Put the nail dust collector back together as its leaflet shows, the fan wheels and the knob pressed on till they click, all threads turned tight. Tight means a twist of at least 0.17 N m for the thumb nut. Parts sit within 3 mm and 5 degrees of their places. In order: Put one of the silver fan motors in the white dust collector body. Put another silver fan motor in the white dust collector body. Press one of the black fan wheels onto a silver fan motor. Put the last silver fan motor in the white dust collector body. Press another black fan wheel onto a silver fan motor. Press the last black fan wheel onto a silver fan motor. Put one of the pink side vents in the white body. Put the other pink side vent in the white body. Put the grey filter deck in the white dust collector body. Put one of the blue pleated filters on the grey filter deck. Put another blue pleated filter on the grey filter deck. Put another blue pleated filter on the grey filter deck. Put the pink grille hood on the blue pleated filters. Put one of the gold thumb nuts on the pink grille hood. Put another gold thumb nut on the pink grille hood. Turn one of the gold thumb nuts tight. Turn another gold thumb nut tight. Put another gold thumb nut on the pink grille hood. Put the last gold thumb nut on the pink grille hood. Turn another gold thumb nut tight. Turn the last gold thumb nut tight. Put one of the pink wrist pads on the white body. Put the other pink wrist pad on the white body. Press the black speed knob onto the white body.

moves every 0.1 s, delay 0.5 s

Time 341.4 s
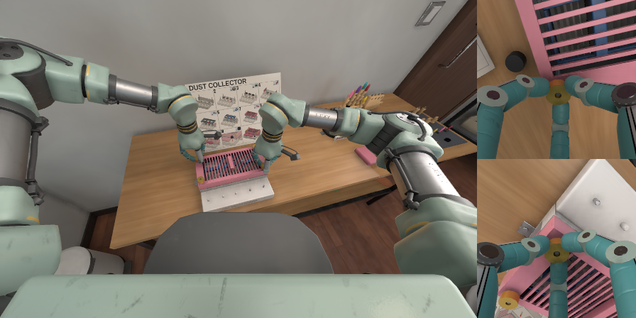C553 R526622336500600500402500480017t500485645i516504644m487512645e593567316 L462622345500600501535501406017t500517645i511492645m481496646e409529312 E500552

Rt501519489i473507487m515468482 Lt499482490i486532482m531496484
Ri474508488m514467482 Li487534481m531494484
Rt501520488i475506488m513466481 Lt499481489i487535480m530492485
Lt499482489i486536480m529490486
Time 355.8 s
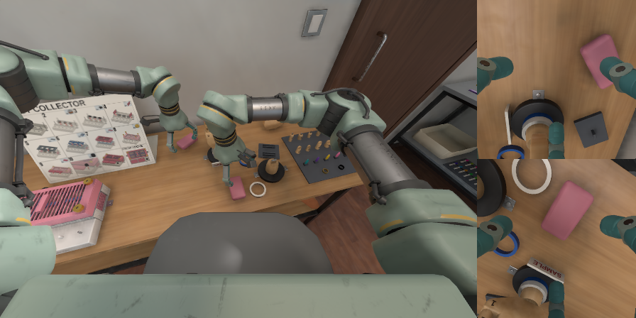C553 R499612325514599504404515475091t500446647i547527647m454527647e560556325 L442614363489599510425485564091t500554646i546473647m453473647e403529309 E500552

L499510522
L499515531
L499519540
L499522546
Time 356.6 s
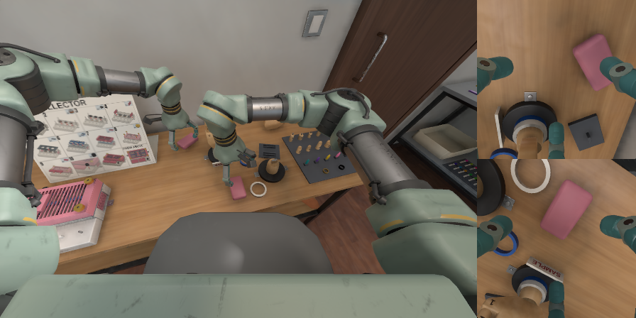C553 R499612325514599504404515475091t500446647i547527647m454527647e560556325 L442618369489599510425485564091t500554646i546473647m453473647e408534313 E500552

L500505512
hold
hold
hold
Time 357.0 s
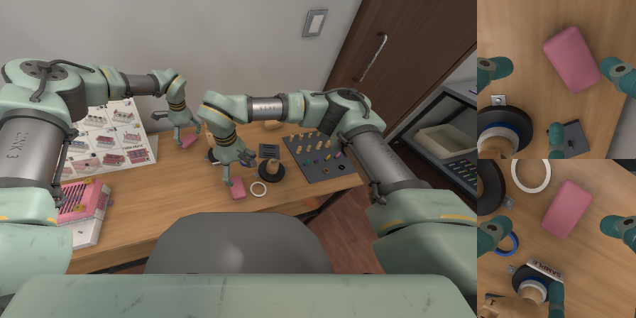C553 R499612325514599503404515475091t500446647i547527647m454527647e560556325 L441625383489599509425485565091t500554646i546473647m453473647e418542318 E500552

L501498499500500500500
hold
hold
hold
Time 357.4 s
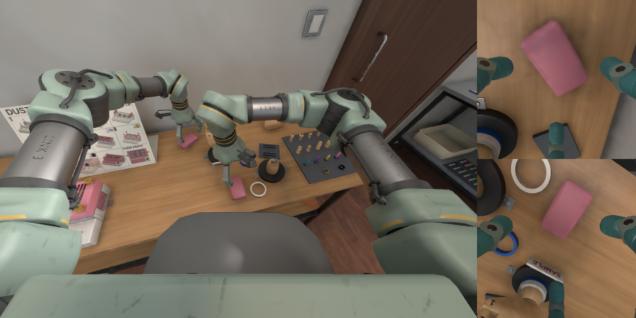C553 R499612325514599504404515475091t500446647i547527647m454527647e560556325 L441627387489599510425485565091t500554646i546473647m453473647e421545320 E500552

R501506498
R500515497 L500500498
R499529496 L500505498
R499540496 L499511497500499500500
R498551495 L499521496
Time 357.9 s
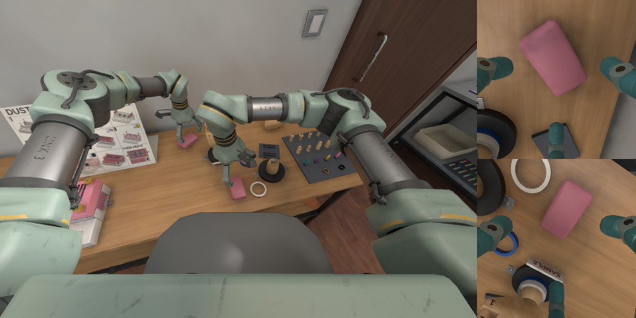C553 R499612325514599504404515475091t500446647i547527647m454527647e560556325 L441627388489599510425485565091t500554646i546473647m453473647e421545320 E500552

R498557495 L498528495500498500500
R499556495 L499531496
R500549496 L499530496
R500537497 L500524497
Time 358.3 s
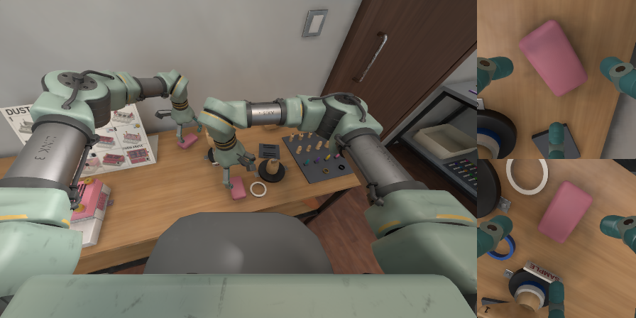C553 R498618324514599503404515475091t500446647i547527647m454527647e560560325 L440628388489599510425485565091t500554646i546473647m453473647e421546320 E500552

R501526498t500504500i496498500m504498500 L500518497t500495500i497502500m503502500
R501516498t500512500i490494500m510494500 L501511498t500488500i490506500m510506500
Rt500512500i490494500m510494500 L501506498t500488500i490506500m510506500
R501504499t500512500i490494500m510494500 Lt500488500i490506500m510506500
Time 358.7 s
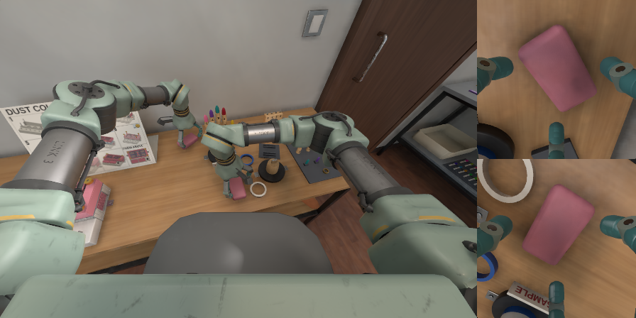C553 R498635323514599503404515475091t500446647i547527647m454527647e559572323 L440637387489599509424485563091t500554646i546473647m453473647e422552320 E500552

Rt500502499i497498499m503498499 Lt500498500i498502500m502501500
Rt500506498i492495498m508495498 Lt500494499i492505498m508505498
Rt500512497i486491496m514491496 Lt500489497i486509496m514509496
Ri486491496m514491496 Lt500487497i485510496m515510496
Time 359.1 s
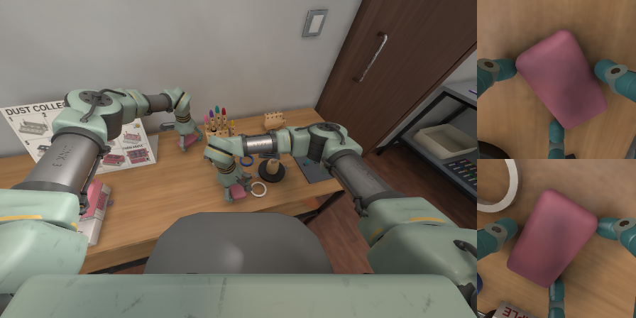C553 R498642323514599504404515475075t500455647i539523647m461523647e559577321 L440642387489599509424485563075t500545647i539477647m460477647e422555320 E500552

Rt500516497i485489496m515489496 Lt500483497i485511496m515511496
R500497499500499500500t500517497 L501497498
R501493499500497500500 L501490498500501500500
R501487499500494501500 L500481496500502500500
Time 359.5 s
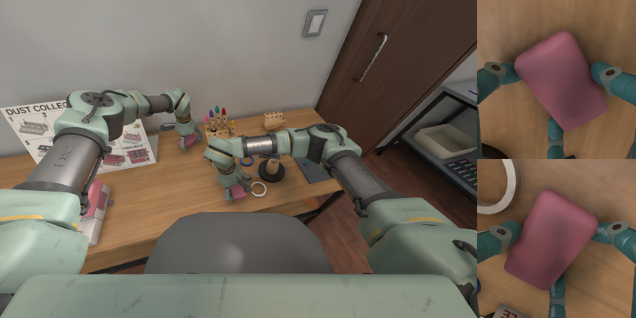C553 R498643323514599504404515475066t500456646i534522646m466522646e559577321 L440642387488599509424485563067t500544647i534478646m466478646e423556320 E500552

R502481499500486502500 L500470487501504500500
R503476498501478502500 L500464475501506500500
R506473498501468502500 L499462458502509500500
R508472498502462502500 L499463444502511501500
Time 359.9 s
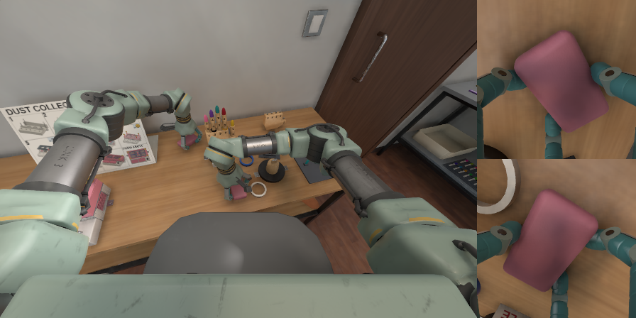C553 R498642323514599504405515474059t500456646i527521645m473521645e559577321 L440642387489599509424485564060t500543647i528479645m471479645e422555320 E500552

R512473498502458502500 L498465433502513501500
R514474498502456501500 L498465427502515501500
R515476498503455500500 L499466424502516501500e457463467
R516476498504455500500 L499466423502517501500e459467465
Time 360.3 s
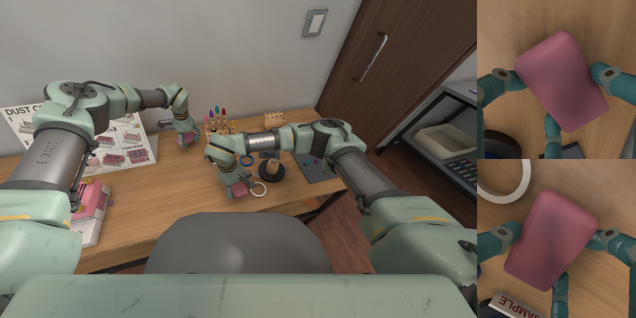C553 R498637323512599506411513457058t500456646i527521645m473521645e561572323 L440634382489599511428485567060t500543647i528479645m472479645e415547318 E500552

R516477498504455499500 L503467423502517501500e462477466
R517476498505455499500 L508469424502517502500e470483471
R517476498506455498500 L520473427502517502500
R517476498506457497500e524467495 L532479431502516502500
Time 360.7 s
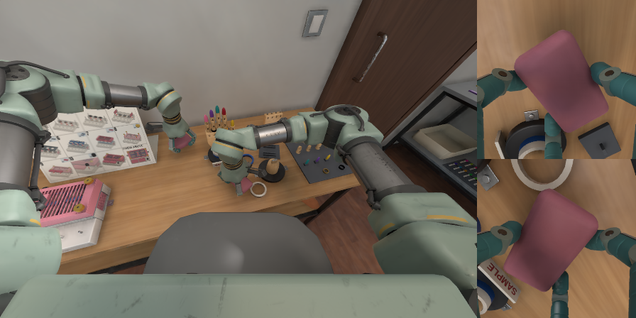C553 R501629323506599512437513423058t500456646i527521645m473521645e567563324 L439623362490598515438482576060t500543647i528479645m472479645e400534308 E500552

R517478498506461497500e522468494 L545486438502515502500e519488511
R515480499506466497500 L555493446502515502500e536490525
R512483499505474497500 L557498457502513502500
R509487499504481498500 L555501466501511502500
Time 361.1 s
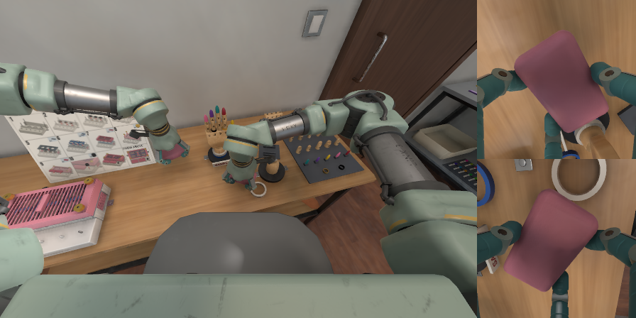C553 R506622323500598519478518404058t500456646i527521645m473521645e574554324 L441614341491598520452479585060t500543647i528479645m472479645e390527299 E500552

R506492498 L544503475501508502500
R504495498501494499500 L533502482500506501500
L520501488
hold
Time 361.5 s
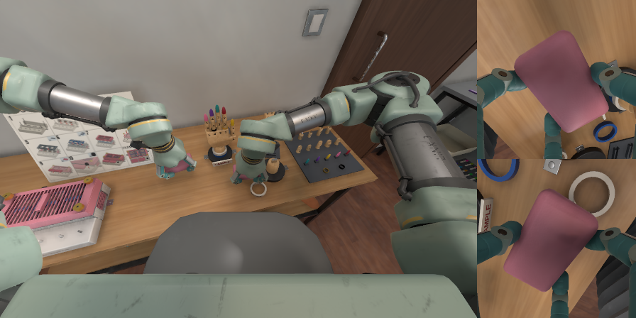C553 R510616324495597524515524404058t500456646i527521645m473521645e580544322 L455611324493597524467475591060t500543647i528479645m472479645e397524304 E500552

hold
hold
hold
hold
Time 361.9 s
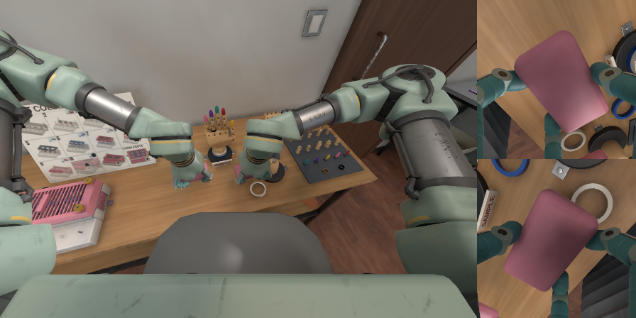C553 R511615323493597525525526407058t500456646i527521645m473521645e582542322 L466612318493597525474474593060t500543647i528479645m472479645e409524311 E500552

B499504500
B496510500
B493518500
R496498498 B490525500
B487533500
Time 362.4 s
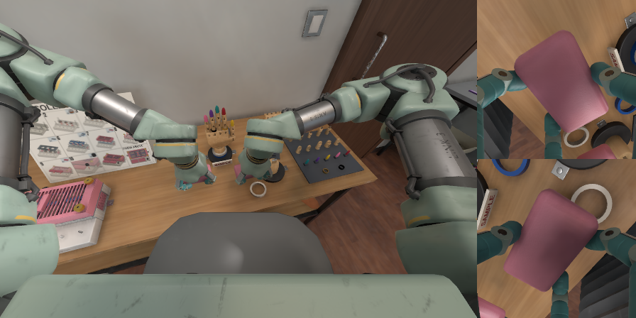C553 R511615323494597525525526407058t500456646i527521645m473521645e582542322 L468612317493597524474475593060t500543647i528479645m472479645e410524312 E500552

B484540500
B482547500
B480552500
B478557500
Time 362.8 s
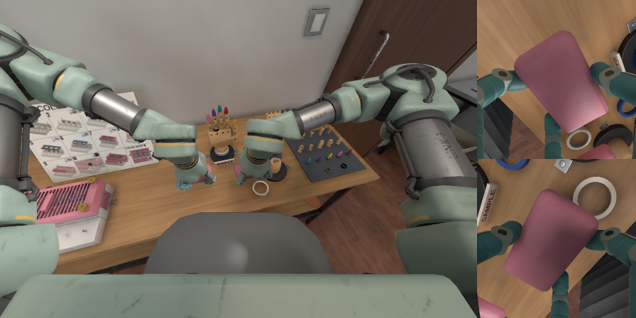C553 R511615323493597525525526407058t500456646i527521645m473521645e580542321 L467612317493597524474475593060t500543647i528479645m472479645e408524311 E500552

B477562500
B475566499
B474569499
B472571500
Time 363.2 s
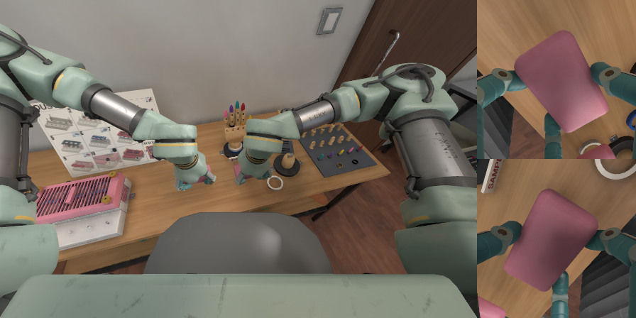C553 R511615323493597525525526407058t500456646i527521645m473521645e581542322 L467612317493597524474475593060t500543647i528479645m472479645e409524311 E500552

L499499499501500500500 B472573500
B472573500
L500499499 B472573500
B472572500
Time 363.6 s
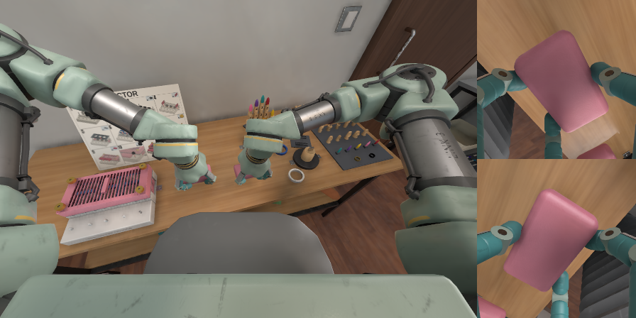C553 R511615323493597525525526407058t500456646i527521645m473521645e582542321 L467612317493597524474475593060t500543647i528479645m472479645e410524311 E500552

B473570500
B474567500
B476564500
B477560499
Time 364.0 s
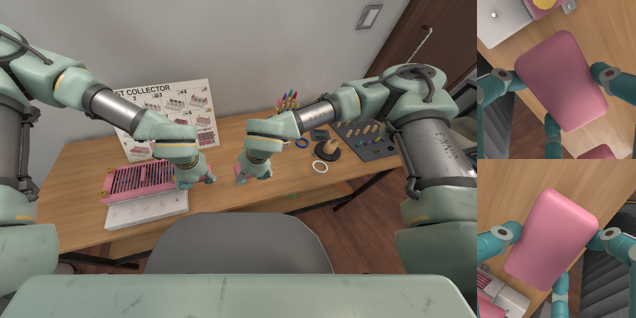C553 R511615323494597525525526407058t500456646i527521645m473521645e582542322 L467612317493597525474474593060t500543647i528479645m472479645e410524312 E500552

B479555499
B481549500
B484543500
B486536500
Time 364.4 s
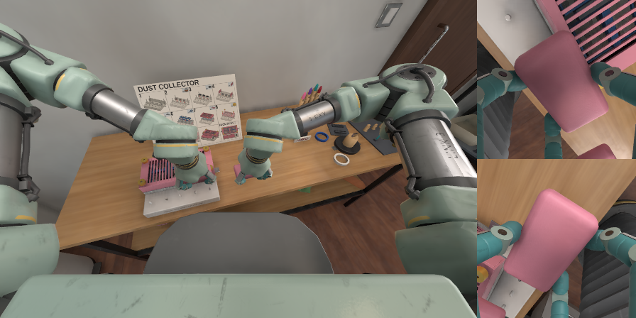C553 R511615323494597525525526407058t500456646i527521645m473521645e582542322 L468612317493597525474474593060t500543647i528479645m472479645e410524312 E500552

B489529500
B491521500
B495514500
hold
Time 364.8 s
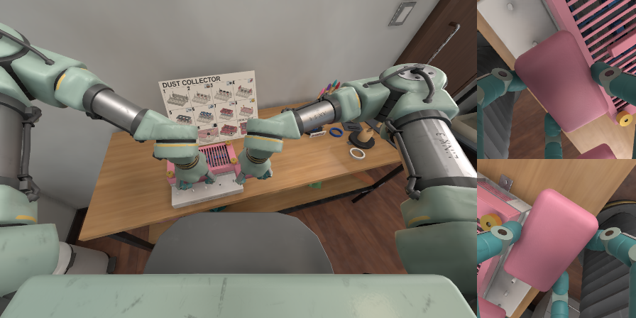C553 R512615324494597525525526407058t500456646i527521645m473521645e583542322 L468612318493597525474474593060t500543647i528479645m472479645e411524312 E500552

hold
hold
hold
hold
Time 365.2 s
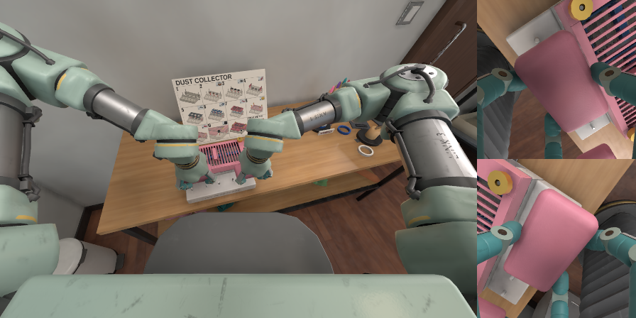C553 R512615324494597525525526407058t500456646i527521645m473521645e583542322 L468612318493597525474474593060t500543647i528479645m472479645e411524312 E500552

hold
L498507498
L498517499
L498530498
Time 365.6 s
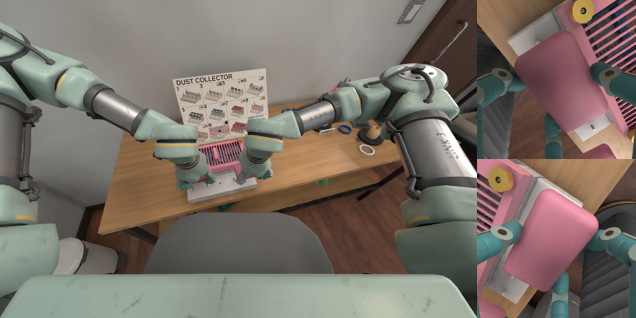C553 R511615323493597525525526407058t500456646i527521645m473521645e581542321 L467612317493597525474474593060t500543647i528479645m472479645e410524311 E500552

L497537498
L496536497
L497529497
L498519497
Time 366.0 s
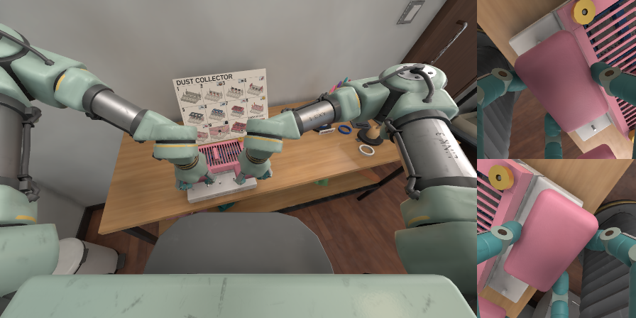C553 R511615323494597525525526407058t500456646i527521645m473521645e582542322 L467614317493597525474474593060t500543647i528479645m472479645e410525312 E500552

hold
L500503499
hold
hold
